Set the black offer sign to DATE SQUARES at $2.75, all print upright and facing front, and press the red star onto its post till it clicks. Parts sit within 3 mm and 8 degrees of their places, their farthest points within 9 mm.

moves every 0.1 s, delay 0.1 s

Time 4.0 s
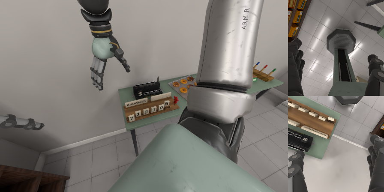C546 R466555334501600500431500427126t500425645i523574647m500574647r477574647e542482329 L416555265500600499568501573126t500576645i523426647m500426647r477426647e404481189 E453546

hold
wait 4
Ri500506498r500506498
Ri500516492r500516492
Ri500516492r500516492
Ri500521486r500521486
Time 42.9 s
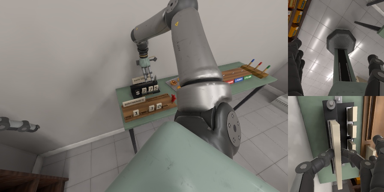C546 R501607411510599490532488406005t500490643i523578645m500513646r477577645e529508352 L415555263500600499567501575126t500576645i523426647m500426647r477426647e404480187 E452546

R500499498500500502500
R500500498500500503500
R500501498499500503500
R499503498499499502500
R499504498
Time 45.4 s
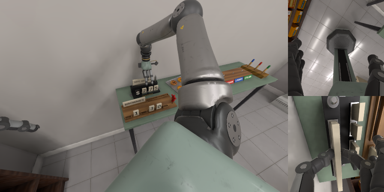C546 R502614411503599488534488407005t500490643i523578645m500513646r477577645e534512354 L415554263500600499567501575126t500576645i523426647m500426647r477426647e404480187 E452546

R499501498502500495500
R499501498501500496500
R500500498501500497500
R500500498
R500501498
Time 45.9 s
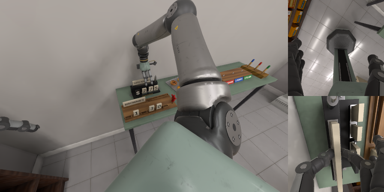C546 R501615411510599491533488406005t500490643i523578645m500513646r477577645e530511353 L415555263500600499567501575126t500576645i523426647m500426647r477426647e405480187 E452546

R500501498
hold
R500502498
hold
hold
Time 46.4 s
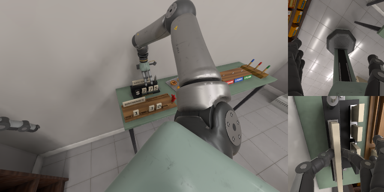C546 R501615411510599491533488406005t500490643i523578645m500513645r477577645e530512354 L415555263500600499567501575126t500576645i523426647m500426647r477426647e404480188 E452546

R500499499
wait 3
R500498498
hold
hold
R500499499
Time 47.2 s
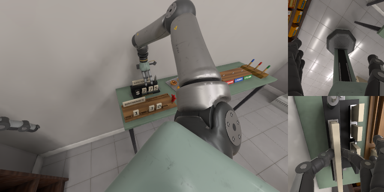C546 R501615411510599491533488406005t500490643i523578645m500513645r477577645e530511354 L415555263500600499567501575126t500576645i523426647m500426647r477426647e405480187 E452546

hold
Rt500511495m500480491
Rt500499500m500499500
Rm500501500
hold
Rt500500499
Rt500499500i500502499m500500499r500502499
Rt500494500i500503499m500504500r500503499
Rt500490501i500513493m500507500r500514493
Ri500516490r500517491
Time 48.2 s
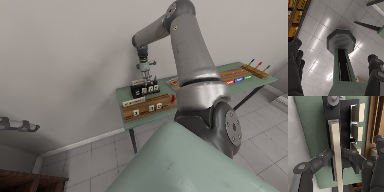C546 R501615411510599491533488406017t500483644i523583643m500518646r477583643e529512354 L415555263500600499567501575126t500576645i523426647m500426647r477426647e405480187 E452546

Rt500495501i500516489m500502501r500515490
Ri500512491r500510492
R501497498i500508494r500508493
R501492497t500497500i500505496m500502500
R501484497m500502500r500504497
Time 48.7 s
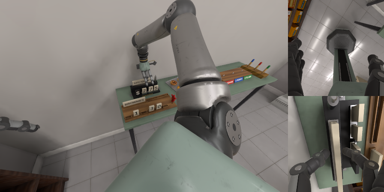C546 R501614411510599491533488406025t500478645i523601630m500521647r477600631e530511353 L415555263500600499567501575126t500576645i523426647m500426647r477426647e405480187 E452546

R503480496500502500500i500501499
R507481493500506500500
R515487488500513501500
R526493481501520501500
R535498475501526501500
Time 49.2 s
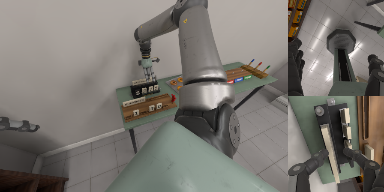C546 R508606406507599490515489402029t500476645i523602629m500522647r477603629e541506350 L415555263500600499567501575126t500576645i523426647m500426647r477426647e405480187 E452546

R541499471501532501500
R541499470501533501500
R538499470501531500500
R535498472501529500500e551511481
R535498472501529500500e543502475
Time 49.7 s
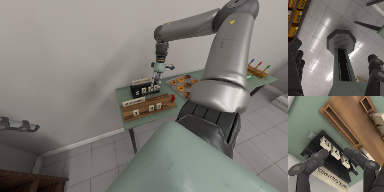C546 R529607391499600491457491410029t500476645i523602629m500522647r477603629e575511342 L415555263500600499567501575126t500576645i523426647m500426647r477426647e404480187 E452546

R535499473501529499500e534491470
R538501472502530499500e532491466
R539505471502531499500e533496465
R534512474501527500500
R527518480501522500500
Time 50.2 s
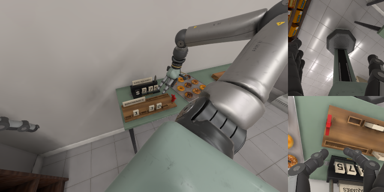C546 R549610377495600496416494446029t500476645i523602629m500522647r477603629e594509324 L415555263500600500567501575126t500576645i523426647m500426647r477426647e404480188 E452546

R517516487500514499500
R508509493500507499500
R503504496
hold
R501499498500500500500
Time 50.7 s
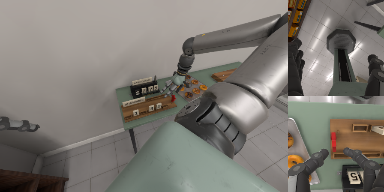C546 R554615373495600497409495458029t500476645i523602629m500522647r477603629e597510321 L415555263500600499567501575126t500576645i523426647m500426647r477426647e404480188 E452546

hold
hold
hold
R501501499500501500500
R502505499500502500500
R502510499501503500500
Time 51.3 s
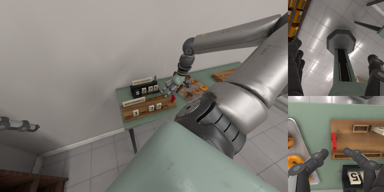C546 R555615373495600497409494459029t500476645i523602629m500522647r477603629e597510321 L415555263500600499567501575126t500576645i523426647m500426647r477426647e404480188 E452546

R502515498501503500500
R501518498m500499500
R500517498500501501500t500504500m500495500
R500515498t500505500m500494500
R500509498m500495500
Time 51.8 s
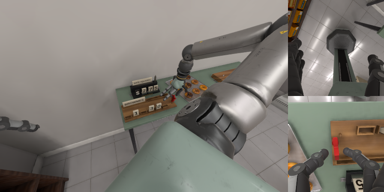C546 R555625373494600498407494463025t500477645i523602629m500520647r477603629e598514324 L415555263500600499567501575126t500576645i523426647m500426647r477426647e404480188 E452546

R500504499t500505500
R500501499t500504499i500499501m500493498r500499501
Rt500500501i500501500m500499500r500499500
Rt500501500r500500499
Rr500501499
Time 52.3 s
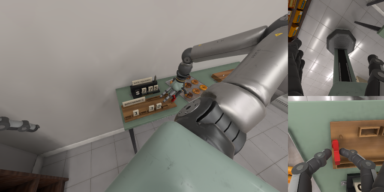C546 R555627373494600498407494463015t500482645i523603629m500514646r477601630e597515324 L415555263500600499567501575126t500576645i523426647m500426647r477426647e404480188 E452546

Rt500501500m500499500
Rt500504500m500496500
Rt500505500m500495500
Rt500505500m500495500
Rt500505500m500495500
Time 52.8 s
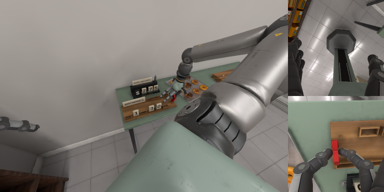C546 R555627373494600498407494463008t500486645i523602630m500511647r477603629e597515324 L415555263500600499567501575126t500576645i523426647m500426647r477426647e404480188 E452546

Rt500502499m500496498
Rt500512494i500499501m500480489r500496503
Rt500522488i500496504m500466478r500494505
Rt500527484i500493506m500461472r500494505
R500498498t500526485i500493506m500462474r500494505
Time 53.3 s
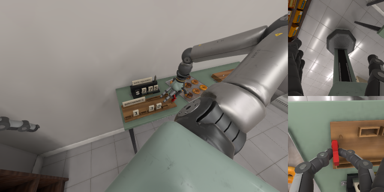C546 R555627373494600498407494463004t500488644i523599632m500509646r477599632e597515324 L415555263500600499567501575126t500576645i523426647m500426647r477426647e404480188 E452546

R500496498i500493505r500494505
R500490499i500494504r500493505
R499482500500499500500i500495503r500493504
R495472505500494500500i500494504r500493504
R491464511500488499500i500494504r500493504
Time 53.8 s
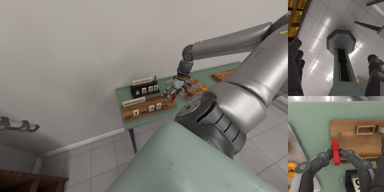C546 R554619374494600498409494459003t500488644i523589640m500509646r477588640e597512323 L415555263499600499567501575126t500576645i523426647m500426647r477426647e404480188 E452546

R484460520500479499500i500495503r500493504
R478458530500470500500i500498501r500493504
R474461536500465500500e463484526
R472466538500462500500i500499501r500497501e453479526
R469473539500460500500e444479526
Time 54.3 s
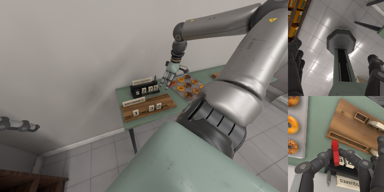C546 R542599391498600495445495417003t500488644i523585643m500509646r477579645e581504333 L415555263499600499567501575126t500576645i523426647m500426647r477426647e404480188 E452546

R468481540500458500500e438482525
R469489540500458500500i500502498r500499500
R471496539501460501500i500504497
R475500533501466501500i500502498
R482502525501474500500i500497501
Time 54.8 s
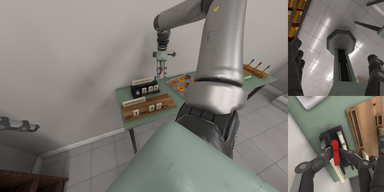C546 R525594413502600494516494401003t500488644i523586641m500509646r477577645e549499344 L415555263500600499567501575126t500576645i523426647m500426647r477426647e405480187 E452546

R488503516501482500500
R495503507501491501500i500494503
R499502502501496501500
hold
hold
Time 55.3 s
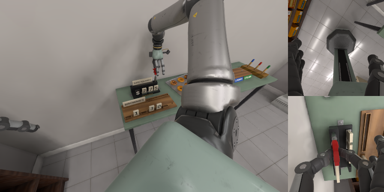C546 R522595418503600495534494406003t500488644i523579645m500509646r477577645e542501347 L415554263499600499567501575126t500576645i523426647m500426647r477426647e404480187 E452546

hold
R500499499500501500500
R502500499499501500500
R502503499499501500500
R502506499499501500500
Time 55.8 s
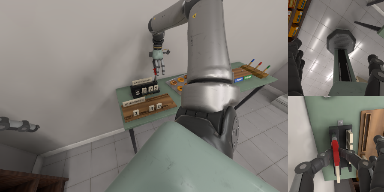C546 R522596418502600494533493406003t500488644i523579645m500509646r477577645e542502348 L415555263500600499567501575126t500576645i523426647m500426647r477426647e404480187 E452546

R501507499
R500506499
R500506498
R500506498
R500504498
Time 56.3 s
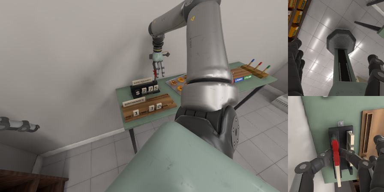C546 R522601418502600493532493406003t500488644i523579645m500509646r477577645e542504349 L415555263500600499567501575126t500576645i523426647m500426647r477426647e404480187 E452546

hold
R501500499
hold
hold
R500501498
R500502498
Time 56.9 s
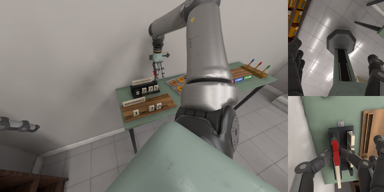C546 R522601418502600493532493406003t500489644i523579645m500509646r477577645e543504349 L415555263500600499567501575126t500576645i523426647m500426647r477426647e404480188 E452546

R500506499
R501509499
R501510499
R501511499
hold
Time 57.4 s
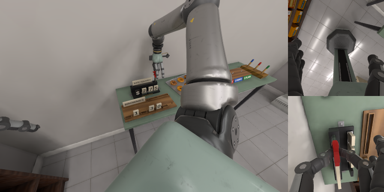C546 R522602419502600494532494406003t500489643i523579645m500510645r477577645e542505351 L415555264500600500567501575126t500576645i523426647m500426647r477426647e404481189 E452546

hold
R501507498
R501504498
R501501499
R501499499
R500498498
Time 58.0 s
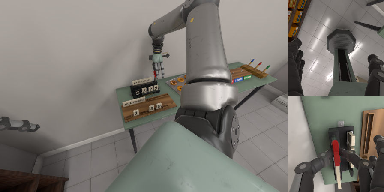C546 R522601419502600493532493406003t500489643i523579645m500510646r477577645e542505350 L415555264500600499567501575126t500576645i523426647m500426647r477426647e404480188 E452546

hold
hold
R500499499t500513494m500478489
Rt500501500m500499500
Rt500499500m500501500
hold
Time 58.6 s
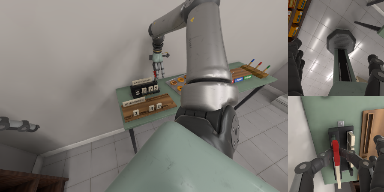C546 R522601418502600493532493406007t500487644i523579645m500512646r477577645e542504349 L415554263500600499567501575126t500576645i523426647m500426647r477426647e404480188 E452546

Rt500499499
Rt500499500i500502499m500500499r500502499
Rt500495500i500503499m500504499r500503499
Rt500492501i500513493m500507500r500514493
Ri500514492r500517491
Rt500496501i500515489m500503501r500515490
R500497498t500496501i500511491m500503501r500510492
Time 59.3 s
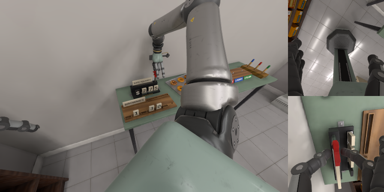C546 R522602418502600493532493406020t500480644i523592638m500518646r477592638e542504349 L415555263500600499567501575126t500576645i523426647m500426647r477426647e404480187 E452546

R500495498t500496500i500507494m500504500r500508494
R500489498i500508493r500506495
R501480498t500498500m500502500
R503473497i500504496
R508469495i500503497
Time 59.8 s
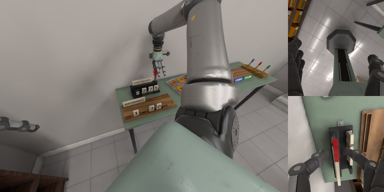C546 R522595418502600493532493406028t500477645i523601631m500522646r477602630e542501347 L415555263500600499567501575126t500576645i523426647m500426647r477426647e404480187 E452546

R517471492i500503497
R529477488
R534487485
R534494485
R527498488
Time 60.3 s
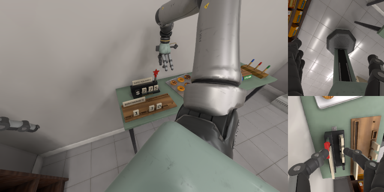C546 R536584413502600494532493406028t500476645i523600631m500522647r477602629e551494340 L415554263500600499567501575126t500576645i523426647m500426647r477426647e404480188 E452546

R516499492
R506499495
R502499497
hold
hold
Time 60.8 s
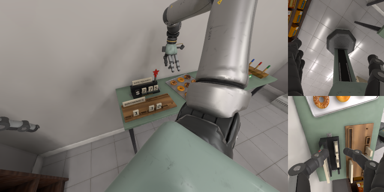C546 R542584410502600493532493405028t500476645i523600631m500522647r477602629e554493338 L415555263500600499567501575126t500576645i523426647m500426647r477426647e404480188 E452546

hold
hold
hold
hold
hold
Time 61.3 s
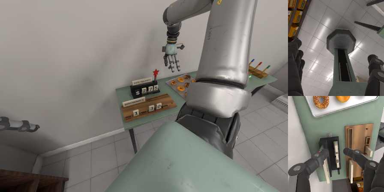C546 R542584410502600493532493405028t500476645i523600631m500522647r477602629e554493338 L415555263500600499567501575126t500576645i523426647m500426647r477426647e404480187 E452546

hold
hold
hold
hold
hold
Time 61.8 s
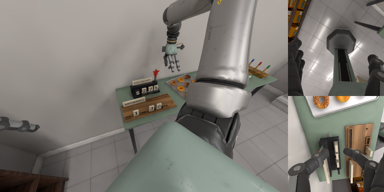C546 R542584410502600493532493405028t500476645i523600631m500522647r477602629e554493338 L415555263500600499567501575126t500576645i523426647m500426647r477426647e404480187 E452546

done
